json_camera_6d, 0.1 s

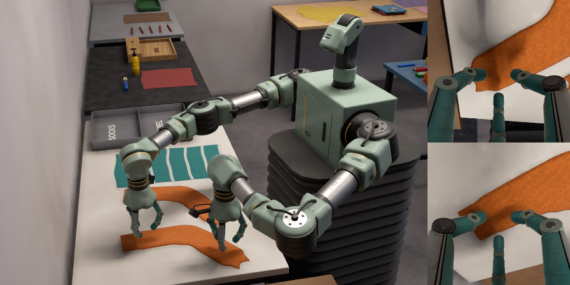R -212 254 1509, 2 88 47, 71 32 -63, 42, tips 0 -29 147, 25 15 146, -25 15 146. L 33 280 1446, 2 88 47, -73 -30 61, 42, tips 0 29 146, 25 -14 146, -25 -15 147. Base. Camera 977, -2 -88 -47
{"right": {"position": [-0.212, 0.254, 1.509], "rotation": [0.703, -0.348, 0.620, 0.711, 0.317, -0.628], "gripper": 0.042, "thumb": [0.000, -0.029, 0.147], "index": [0.025, 0.015, 0.146], "middle": [-0.025, 0.015, 0.146]}, "left": {"position": [0.033, 0.280, 1.446], "rotation": [-0.679, 0.354, -0.643, -0.734, -0.303, 0.608], "gripper": 0.042, "thumb": [0.000, 0.029, 0.146], "index": [0.025, -0.014, 0.146], "middle": [-0.025, -0.015, 0.147]}, "base": [0.000, 0.000, 0.000]}

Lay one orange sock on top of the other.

{"right": {"position": [-0.212, 0.256, 1.510], "rotation": [0.703, -0.348, 0.620, 0.711, 0.317, -0.628], "gripper": 0.043, "thumb": [0.000, -0.029, 0.147], "index": [0.025, 0.015, 0.146], "middle": [-0.026, 0.015, 0.146]}, "left": {"position": [0.033, 0.282, 1.447], "rotation": [-0.679, 0.354, -0.643, -0.734, -0.302, 0.608], "gripper": 0.042, "thumb": [0.000, 0.029, 0.147], "index": [0.026, -0.014, 0.147], "middle": [-0.025, -0.014, 0.147]}, "base": [0.000, 0.000, 0.000]}
